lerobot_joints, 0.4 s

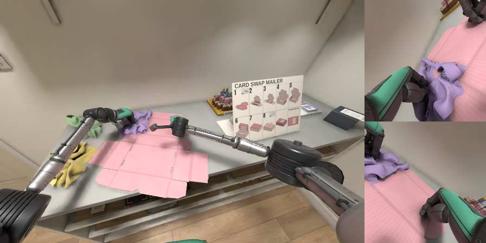R joints 66 23 -78 86 14 -64 74, 621 -21 14, 24 3 -97, 97 -1 24, 0, tips 12 65 114, 20 42 122, 4 42 120, -13 51 122, -27 53 109. L joints 49 27 -27 66 53 -49 -32, 694 225 16, 26 1 -96, -79 57 -21, 0, tips 15 -52 121, 25 -59 128, 5 -38 120, -13 -48 122, -27 -49 109. Torso joints 230. Base. Head -6 33. Camera 144 -11 490, 75 -8 -65, -10 -99 1
{"right_j1.pos": 66.5, "right_j2.pos": 23.3, "right_j3.pos": -77.6, "right_j4.pos": 86.0, "right_j5.pos": 13.9, "right_j6.pos": -64.3, "right_j7.pos": 73.6, "right_grip.pos": 0, "right_thumb_x.pos": 12.1, "right_thumb_y.pos": 64.7, "right_thumb_z.pos": 114.5, "right_index_x.pos": 20.5, "right_index_y.pos": 42.4, "right_index_z.pos": 121.6, "right_middle_x.pos": 4.0, "right_middle_y.pos": 42.1, "right_middle_z.pos": 120.3, "right_ring_x.pos": -12.6, "right_ring_y.pos": 51.0, "right_ring_z.pos": 122.0, "right_little_x.pos": -27.5, "right_little_y.pos": 52.9, "right_little_z.pos": 109.3, "left_j1.pos": 49.4, "left_j2.pos": 26.7, "left_j3.pos": -27.0, "left_j4.pos": 65.8, "left_j5.pos": 52.7, "left_j6.pos": -49.5, "left_j7.pos": -32.0, "left_grip.pos": 0, "left_thumb_x.pos": 14.7, "left_thumb_y.pos": -51.9, "left_thumb_z.pos": 121.0, "left_index_x.pos": 25.0, "left_index_y.pos": -59.0, "left_index_z.pos": 128.0, "left_middle_x.pos": 5.0, "left_middle_y.pos": -37.8, "left_middle_z.pos": 119.5, "left_ring_x.pos": -12.5, "left_ring_y.pos": -47.6, "left_ring_z.pos": 122.0, "left_little_x.pos": -27.2, "left_little_y.pos": -49.2, "left_little_z.pos": 109.4, "t1.pos": 230.3, "forward.pos": 0.0, "left.pos": 0.0, "turn_left.pos": 0.0, "pan.pos": -5.8, "tilt.pos": 33.2}

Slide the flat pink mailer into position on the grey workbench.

{"right_j1.pos": 65.5, "right_j2.pos": 22.5, "right_j3.pos": -78.8, "right_j4.pos": 82.9, "right_j5.pos": 13.8, "right_j6.pos": -63.6, "right_j7.pos": 73.2, "right_grip.pos": 0, "right_thumb_x.pos": 19.3, "right_thumb_y.pos": 79.0, "right_thumb_z.pos": 104.8, "right_index_x.pos": 18.5, "right_index_y.pos": 29.2, "right_index_z.pos": 114.9, "right_middle_x.pos": 4.9, "right_middle_y.pos": 40.5, "right_middle_z.pos": 120.2, "right_ring_x.pos": -12.6, "right_ring_y.pos": 51.0, "right_ring_z.pos": 122.0, "right_little_x.pos": -27.4, "right_little_y.pos": 53.0, "right_little_z.pos": 109.3, "left_j1.pos": 50.7, "left_j2.pos": 26.5, "left_j3.pos": -26.8, "left_j4.pos": 62.3, "left_j5.pos": 53.1, "left_j6.pos": -48.8, "left_j7.pos": -34.4, "left_grip.pos": 0, "left_thumb_x.pos": 21.1, "left_thumb_y.pos": -82.0, "left_thumb_z.pos": 100.2, "left_index_x.pos": 17.6, "left_index_y.pos": -24.3, "left_index_z.pos": 111.3, "left_middle_x.pos": 5.0, "left_middle_y.pos": -36.9, "left_middle_z.pos": 119.2, "left_ring_x.pos": -12.5, "left_ring_y.pos": -47.4, "left_ring_z.pos": 121.9, "left_little_x.pos": -27.1, "left_little_y.pos": -49.2, "left_little_z.pos": 109.4, "t1.pos": 229.0, "forward.pos": -0.1, "left.pos": -0.1, "turn_left.pos": 0.0, "pan.pos": -5.7, "tilt.pos": 33.2}
